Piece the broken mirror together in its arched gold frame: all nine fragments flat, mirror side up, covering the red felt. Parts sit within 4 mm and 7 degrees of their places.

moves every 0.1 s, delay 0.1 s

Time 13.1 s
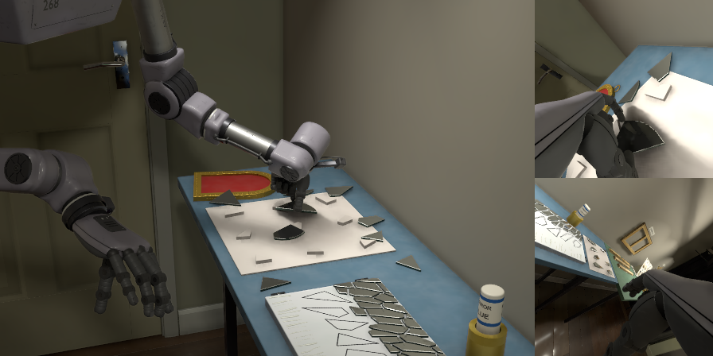C522 R449636476508591459586473456096t515488623i526605624m505606625r484606622l460602603e343593520 L512674644488599499522501403030t514484609i524423610m505457568r488459561l473461555e446602632

Lt502487497i499513496l500500498
hold
Lt503486497i499514495m500500498r500500499l500499499
L500498501
L498493504500499499500t503484496i499516494r500500498l500499499
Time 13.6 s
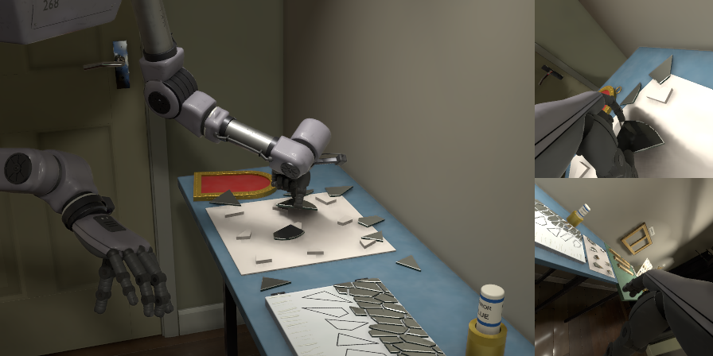C522 R449636476508591459586473456096t515488623i526605624m505606625r484606622l460602603e343593520 L512673644488599499522501403030t515484609i524423610m505456566r488458559l473461553e446602632

L494487509500497499500
L486486520501494498500t502483495i498517493m500500499r500499499
L479488531501492496500
L473493538502490496500t503481495i499518493m500500499r500499499l500500499
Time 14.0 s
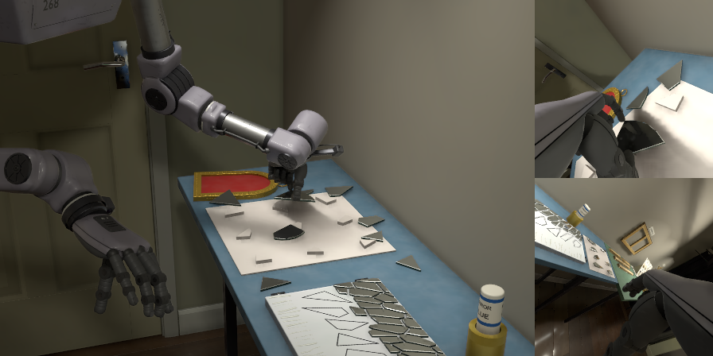C522 R449636476508591459586473456096t515488623i526605624m505606625r484606622l460602603e343593520 L508668650491600499528502404030t515484609i524423610m505456565r488458557l472460552e441599643

L472496541501489496500
L471498543501488496500
L471499543501488497500
L472500542501488498500i498519493m500499499r500500499
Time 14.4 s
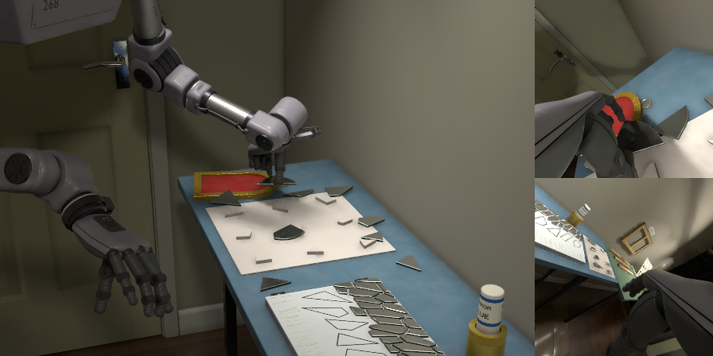C522 R449636476508591459586473456096t515488623i526605624m505606625r484606622l460602603e343593520 L497667667497600500544501410030t514484609i524423610m505456564r488457556l472460551e433589663

L472501541500489499500
L473504540500489499500
L475507537500490499500
L482511527500493500500
